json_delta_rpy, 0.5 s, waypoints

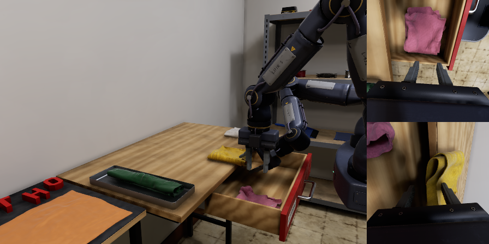R 486 26 785, 82 2 -57, 57 1 82, 62. L 379 249 876, 0 0 -100, -100 -2 0, 40. Base. Camera 147 1035 1219, 52 -82 -24, -85 -53 -3

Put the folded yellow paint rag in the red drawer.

{"right": {"position": {"x": 1.4, "y": -1.9, "z": 2.0}, "rotation": {"roll": 0.0, "pitch": 0.1, "yaw": 0.0}, "grip": 0.53}, "left": {"position": {"x": 0.1, "y": 0.1, "z": -0.1}}}
